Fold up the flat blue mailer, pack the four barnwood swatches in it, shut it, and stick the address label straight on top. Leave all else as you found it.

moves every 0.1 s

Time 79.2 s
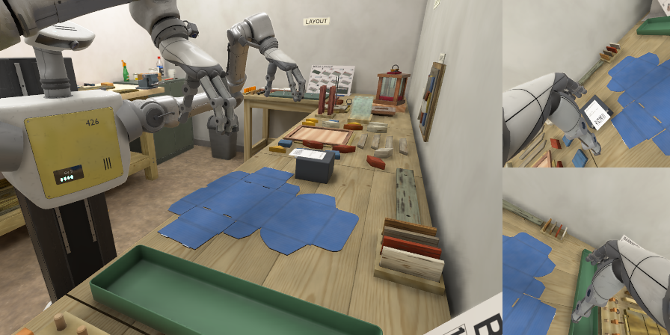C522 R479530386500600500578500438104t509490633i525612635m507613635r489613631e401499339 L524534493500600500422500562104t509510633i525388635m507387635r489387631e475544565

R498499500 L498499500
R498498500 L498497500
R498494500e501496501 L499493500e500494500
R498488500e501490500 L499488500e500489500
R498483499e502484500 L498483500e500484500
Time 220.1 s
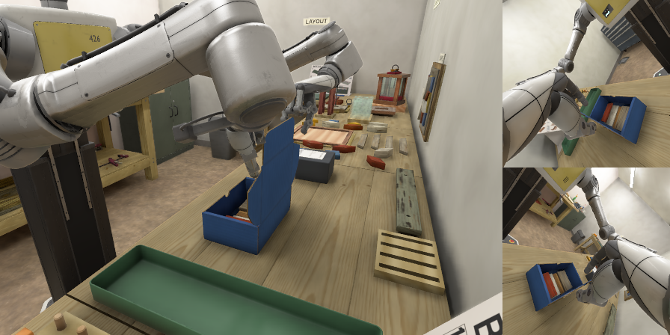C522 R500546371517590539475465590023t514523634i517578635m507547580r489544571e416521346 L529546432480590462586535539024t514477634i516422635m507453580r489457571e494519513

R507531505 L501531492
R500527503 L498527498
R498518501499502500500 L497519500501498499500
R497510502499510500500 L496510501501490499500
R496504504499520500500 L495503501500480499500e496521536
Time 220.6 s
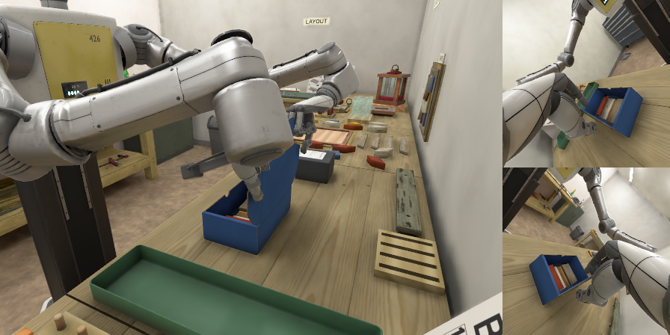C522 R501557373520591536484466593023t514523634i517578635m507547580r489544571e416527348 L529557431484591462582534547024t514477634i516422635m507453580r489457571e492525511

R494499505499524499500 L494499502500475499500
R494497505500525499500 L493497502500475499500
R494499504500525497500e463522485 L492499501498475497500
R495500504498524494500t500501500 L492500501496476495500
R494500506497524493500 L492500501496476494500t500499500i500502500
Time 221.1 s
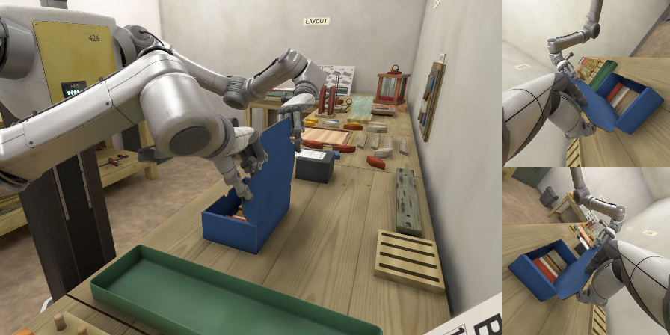C522 R499557374538590520526469592024t514523634i517578635m507547580r489544571e395539339 L526557431508590458554531578024t514477634i516422635m507453580r489457571e487537535

R494499507497524493500 L491500501496476493500t500491499i501509499m500500498r500499498
R494499507497524492500 L490500500496476493500t501484497i502516496m500500496r500500497
R495500508496523492500i499500500 L491500499497477492500t501480496i502518495r500500497
R496500509495523493500t500502500 L491500498498477492500t500489498i500508498m500500497r500500497
R497500509494524494500e494533523 L491500497499476492500t499498500i499500501m500500497r500500497e479534492
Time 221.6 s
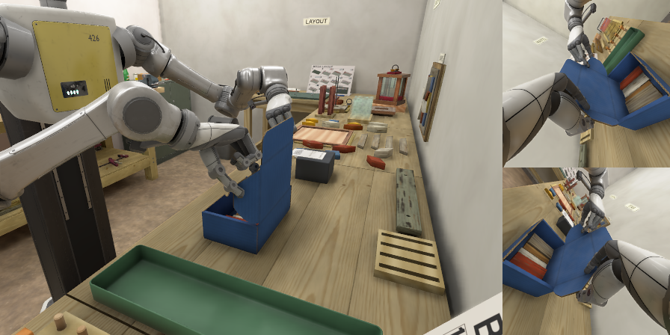C522 R498557377552585493559471575023t514523634i516578635m507547580r489544571e380551339 L523558431538586465521529593006t516466632i518434633m507453575r489456567e478548546

R498500509494524495500e501536531 L491500496499476492500t499503501i499496502m500500497r500500497
R498500508494522495500 L493500496500478492500t499501501i499498501m500500497r500500497
R499500505496514496500t500502500 L495499497500486495500t498505501i499494501m500500497r500499498
R499499502499506498500i499501500 L498499499500494498500i499494500m500500499
Lt499504500i500494501m500500501r500499501
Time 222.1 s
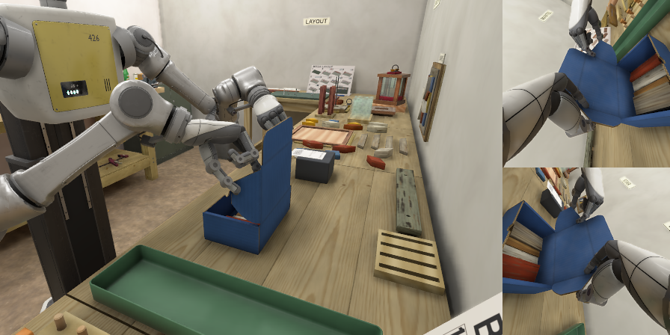C522 R497557378552581474575471560023t514523634i516577635m507547580r489544571e381564351 L522557430553582477498528596016t515472634i517427634m507453572r489456564e469561539

Lt500499500i500499501m500500503r500500502
Lt500502500i500497501m500500504r500500503
Lr500501503
Ri499502500 Lt499502500i499496500m500500503
R499499500 Lr500500502
hold
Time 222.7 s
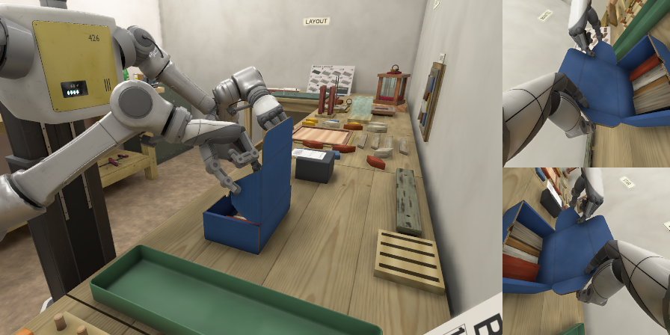C522 R497557378552581474575471560022t514524634i516578635m507547580r489544571e381564351 L522557430553582477499528596019t514475634i517426635m507453577r489456568e469561538

Lt500501500m500500501
Ri500502501 Lr500500501
hold
R499499502499498502500i500498500 L497499499501502500500t501485498i501513498
R499500505498493505500i500494500 L495499498504506502500t503471492i504527492m500500498r500500498
R500500507498490507500i500493500 L494500497507509503500t505459484i507538483m500500497r500500497
R500499507498489508500t500501500i500494500 L494500496507511503500t504465483i506530484m500500497r500500497
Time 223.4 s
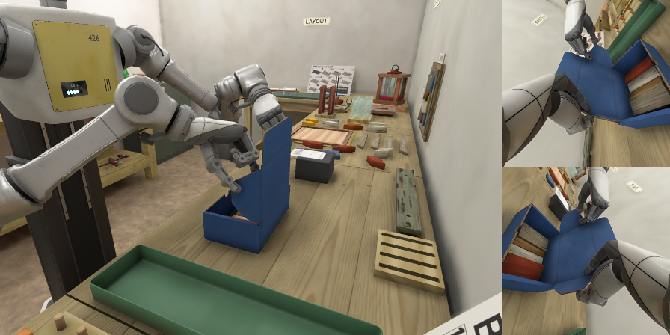C522 R497558380549584476571477567021t514523634i516574636m507547580r489544571e383559347 L520558429549584477506523597000t517460631i519443631m507453576r489456568e473557539

R499499507499489508500i500493500 L494499497507511504500t503470486i505524487m500500497r500500497
R499499507499489507500i500493500 L493499497507510504500t503472486m500500497r500500497
R499500508498489507500i501493500 L493500496507510504500t502471486i505525487m500500497r500499497
R499500507498489508500i501493500 L493500496507510504500t502474488i505524488m500500497r500499497
R499500506499490508500i501493500 L494501496506509503500t503470485i506527485m500500497r500499497
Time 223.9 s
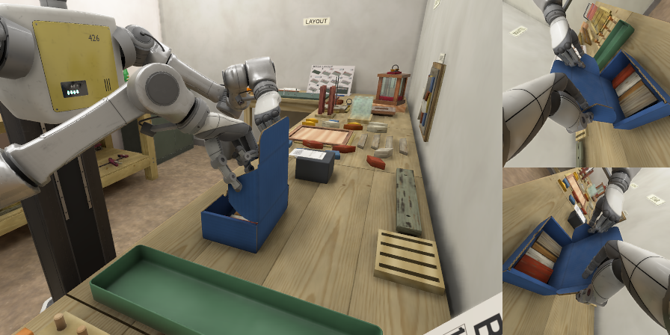C522 R497558384541590482557490581018t514521635i517564636m507547580r489544571e389548342 L517558427540590480524511596000t518457631i518444632m507453571r489455563e481546538

R500499506499492506500i501493500 L495501497505507503500t503470485i506527484m500499497r500499498
R500499505500495504500t501505499i501495499 L496501497504505503500t503468483i506528483r500499499
R501499504t502521496i503484493m500500499r500500499 L497501496502502503500t503468483r500498499
R501498503501500501500t504537489i506472484m500500496r500500497 L497502496t503468483m500499499
R501498503501501502500t505545482i507467477 L496502497501500502500t503468483
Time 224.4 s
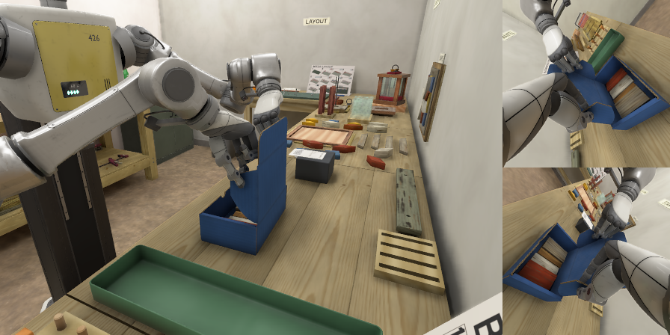C522 R497559386536592486551493586000t515531633i520545630m507547578r489544570e393544341 L515558425535592482531507595000t518457631i518445632m507452568r489453560e484542536

R501498503t504536484i506476483m500500497r500500497 L497502497501500502500t503468483
R501498504501500501500t504537484i506474483m500500497r500500497 L497502496501500502500t503468483
R501498505t504537484m500500497r500500497 L497502496501500502500t503468483
R501498505501500501500t504537483i506474481m500500497r500500497 L497502496500500503500t503467483
Rt504538483i506474481m500500497r500501497 L497502496t503467483
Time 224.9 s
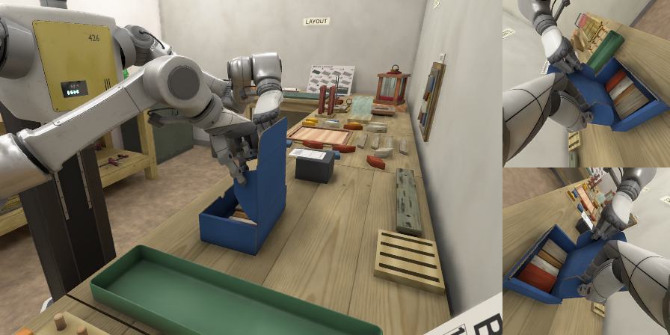C522 R498559387533593486552494585000t515531633i520544631m507547573r489544565e395544341 L515558425532593483531507595000t517458632i518445632m507451568r489453559e484541534

Rt504538483m500500497r500501497 Lt503467483
Rt504538482m500500497r500501497 Lt503467483
Rt504538482m500501497 L497502497t503467483
Rt504538483r500501498 Lt503468483
R499499502t504538483m500501498 L497502498t502468483
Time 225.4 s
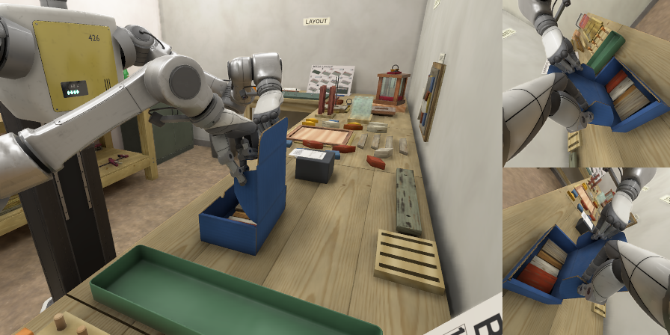C522 R498559387533594486552494585000t515531633i520544631m507548568r489546561e395543342 L515558424532593483530507595000t517457632i518445632m507451568r489453559e484542534

R498499500t504538483r500501499 L498502500t502468483
R498499498t504538483 L499502502t502468483
R498499497t504538483r500501500 L500502503501500501500t502468483
R494500499499499497500t504538483 L497503505500499498500t502468483i506529482
R488503503497497492500t504538483 L491506507497497493500t502468483
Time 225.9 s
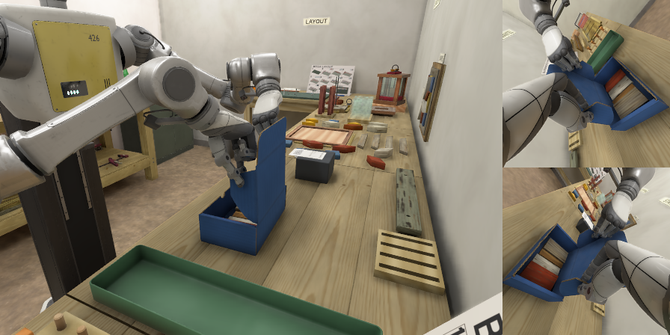C522 R496559386536592486551494586000t516532633i520544631m507548567r489547560e393544341 L514558426535592482530506595000t518457632i518445632m507451568r489453560e484542536

R484507507495497487500t504537483 L485509508495497489500t502468483
R483509509494499485500t504537483 L483511508494498487500t502468483
R484511508494500485500t504537483 L483513508493499486500t502468483
R485513508494500485500t504537483 L484515507493499486500t502468483
R486515508494500484500t504537483 L485517507494499486500t502468483
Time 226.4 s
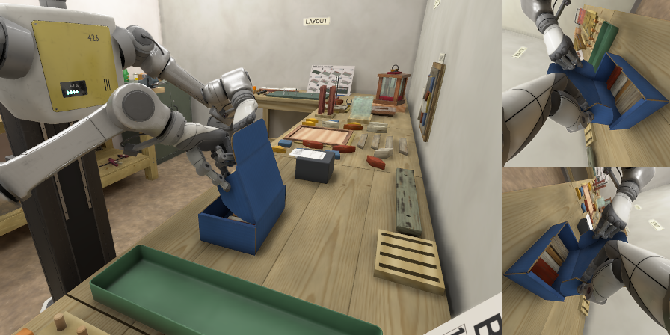C522 R489564389559577477547490588000t516532633i520544631m507548567r489547560e378556342 L507562429559576473531510595000t517457632i519445632m507451568r489453560e473555545

R487516507494500484500t504537483 L486518506494499486500t502468483
R488517506493499485500t504537483 L488519506494500487500t502468483
R489519506493500485500t504537483 L489521505494500487500t502468483
R490520506494500484500t504537483e465532528 L490522505494499487500t502468483
R491521505494500484500t504537483e465530530 L492523504494498487500t502468483
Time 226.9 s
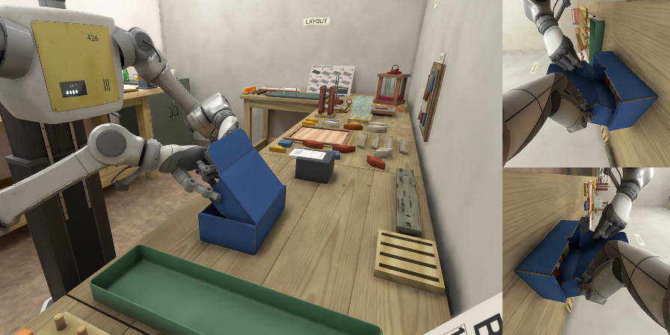C522 R483571391579553469543488589000t516532633i520544631m507548567r489547560e360572353 L501569432578551464535512593000t517457632i519445632m507451568r489453559e454571551

R493518503495500487500t504537483e471522525 L495520504495499490500t502468483r500500501
R494513500496500492500t504537483i506474481 L498515505497499494500t502468483
R497508499498500496500t504537483 L501510504t503465482i507531481
R498505500500500498500t503537483 Lt502465482
Rt503536483i506474480 L502505502501499503500t502466482
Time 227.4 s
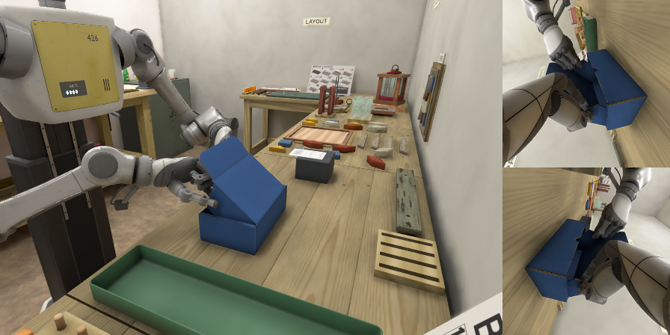C522 R481575392584542467542487590000t516533633i520544631m507548567r489547560e351578360 L499573433583540462536512592000t517457632i518445633m507451568r489453560e442578553

Rt503536483 Lt502466482i507532480
Rt503536483 Lt502466481i507532479
Rt503536484 Lt500482492i503517491
Rt503536484 Lt500499500i500499500
Rt503536484i506473480 Lt500501500
Rt503536484 Li499499500
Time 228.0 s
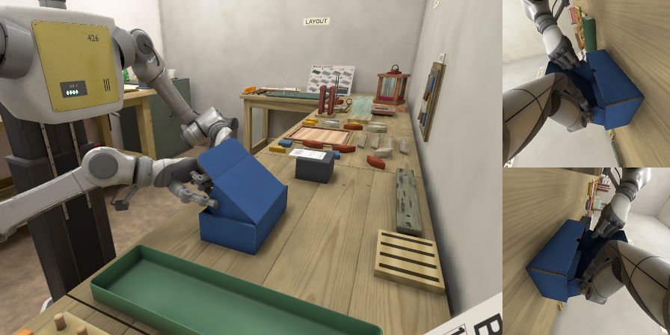C522 R482575392584542467542487590000t516533633i520545631m507548567r489547560e351578360 L500574433583542462536512593000t517459633i519443633m507451568r489453560e442578553

Rt503536484 Li499500500
Rt503536484 Lt500500499i499499500
Rt503536484 L499498500t500504499i499495500m500500501
Rt503536484 Lt498510500i498487501m500499504r500500504
Rt503536484 Lt498514502i499484502m499502507r500503508
